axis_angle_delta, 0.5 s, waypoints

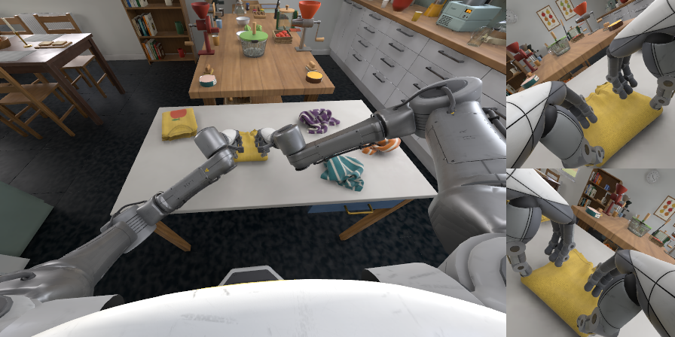R 635 -83 873, 15 16 -98, 96 20 18, 37, tips 14 23 134, 24 77 135, 6 77 135, -12 77 132. L 636 18 874, 14 -16 -98, -96 21 -17, 37, tips 14 -24 134, 25 -77 136, 7 -76 135, -11 -78 132. Base. Camera 129 -7 1412, 60 -5 -80, -9 -100 0

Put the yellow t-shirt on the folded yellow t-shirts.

right position: -0.5 0.0 -0.3; rotation: -0.09 0.95 0.31 0.3; gripper: 3.4; thumb: 0.0 0.2 0.0; index: 0.0 -0.2 0.1; middle: 0.0 -0.1 0.0; ring: 0.0 -0.1 0.0
left position: -0.5 -0.1 -0.3; rotation: 0.01 0.98 -0.20 0.2; gripper: 3.4; thumb: 0.0 -0.2 0.0; index: 0.0 0.1 0.0; middle: -0.1 0.1 0.0; ring: 0.0 0.1 0.0
base: 0.0 0.0 0.0
